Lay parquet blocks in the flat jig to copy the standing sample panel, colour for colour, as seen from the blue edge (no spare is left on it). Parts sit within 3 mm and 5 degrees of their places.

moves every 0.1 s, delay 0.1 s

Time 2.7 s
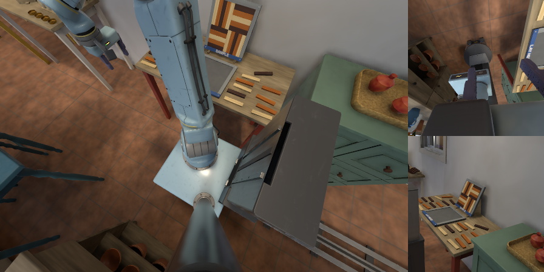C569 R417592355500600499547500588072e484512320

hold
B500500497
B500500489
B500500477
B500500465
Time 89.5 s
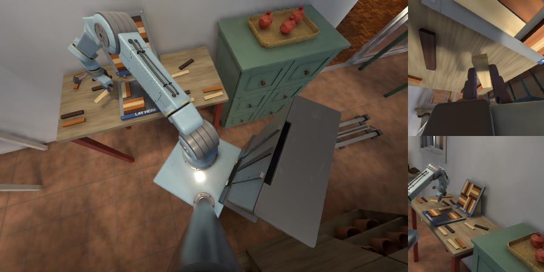C569 R366651381488598482585500447022e436565360

R553496503500482499500
R555498504499482499500
R554499503499482499500
R554500503499482499500e535486509
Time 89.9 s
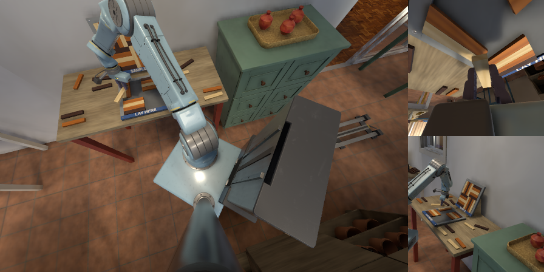C569 R390650382494598479596500472022e452554365

R553501502499482499500e535489509
R554503503498482499500
R554505502498482499500
R550507502498482499500
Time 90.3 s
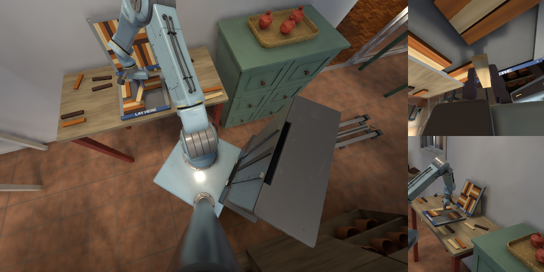C569 R413651383500597477600499498022e467549368

R545509502498482500500
R535513502498484500500
R524516501498487500500e512509510
R514518500499492499500e506511510
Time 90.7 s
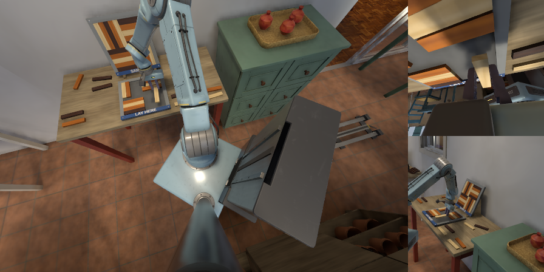C569 R430655384506597475597500523022e478548370

R507516500
R503513499500500500500
R502510499
R504506498
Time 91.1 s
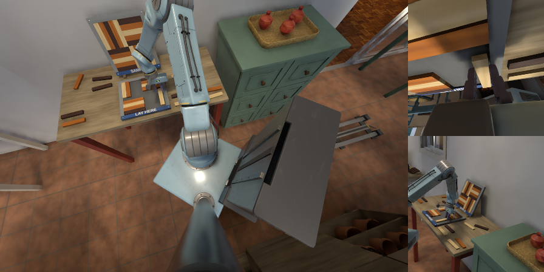C569 R433662384507596475596500528022e479552374

R504502497
hold
R502500499500500500510
R501500499499500499508
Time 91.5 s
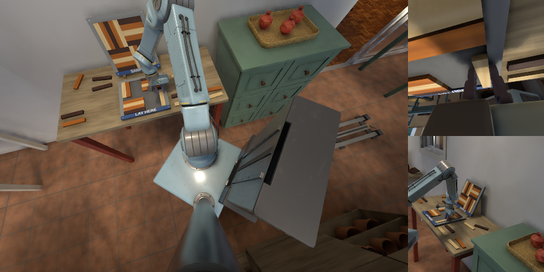C569 R434663383507597475596500528022e479552374

hold
R501500500500500500500
hold
R499499500
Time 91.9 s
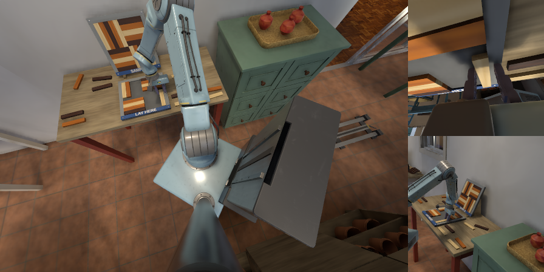C569 R434663383507596475596500528030e479552374

R497498499
R497498499
hold
hold
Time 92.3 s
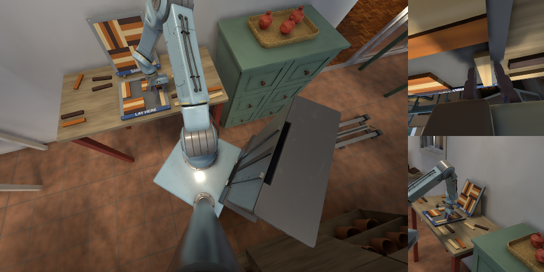C569 R434662383507596475596500528030e479552374

R500492500
R497485500500501500500
R486484497501507500500
R472486493502514499500
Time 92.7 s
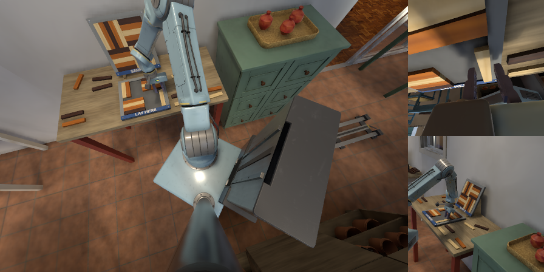C569 R432658383507597475597500526030e479550372

R461488490503517499500
R454490489503517500500
R451493488502517500500
R450494488502517500500e471504491
